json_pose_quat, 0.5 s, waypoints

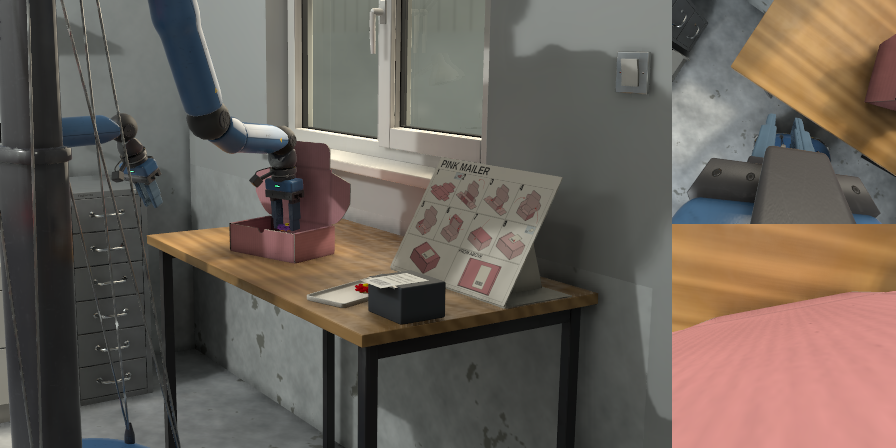R 548 -163 832, 8 -1 -100, -8 -100 0, 48. L 381 160 885, 43 1 -90, 0 -100 0, 24. Base. Camera -1459 -1775 1312, 80 58 -18, 59 -81 0
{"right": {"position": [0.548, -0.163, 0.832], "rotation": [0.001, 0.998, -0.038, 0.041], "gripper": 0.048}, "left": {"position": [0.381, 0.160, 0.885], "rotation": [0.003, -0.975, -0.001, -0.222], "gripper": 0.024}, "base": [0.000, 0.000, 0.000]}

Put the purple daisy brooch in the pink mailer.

{"right": {"position": [0.549, -0.164, 0.781], "rotation": [0.000, 0.998, -0.038, 0.042], "gripper": 0.059}, "left": {"position": [0.381, 0.160, 0.886]}}
